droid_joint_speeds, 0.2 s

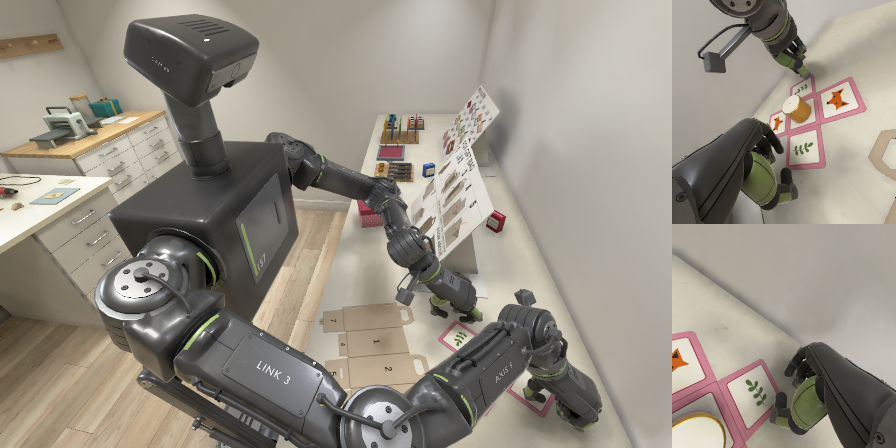R joints 72 13 -83 63 42 -69 61, 637 -73 12, -7 -6 -100, 99 -10 -6, 14, tips 17 26 106, 17 67 108, 6 43 74, -10 40 66, -21 39 60. L joints 52 31 -71 115 20 -87 61, 473 75 32, 9 10 -99, -98 17 -7, 12, tips 17 -27 105, 18 -65 107, 6 -43 73, -10 -40 65, -21 -39 59. Torso joints 387. Base. Camera 359 -408 641, -24 77 -59, 97 24 -7

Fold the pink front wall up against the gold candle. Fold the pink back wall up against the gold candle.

[0.00, 0.00, 0.00, 0.00, 0.00, 0.00, 0.00, 0.86, 0.000, 0.000, 0.000, 0.000, 0.000, 0.000, 0.000, 0.000, 0.000, 0.000, 0.000, 0.000, 0.000, 0.000, 0.000, -0.02, 0.00, -0.01, -0.02, -0.03, 0.03, 0.01, 0.85, -0.005, 0.020, 0.007, -0.008, -0.036, 0.010, -0.001, 0.000, 0.011, 0.000, 0.000, 0.011, -0.001, 0.001, 0.005, 0.000, 0.000, 0.000, 0.00]
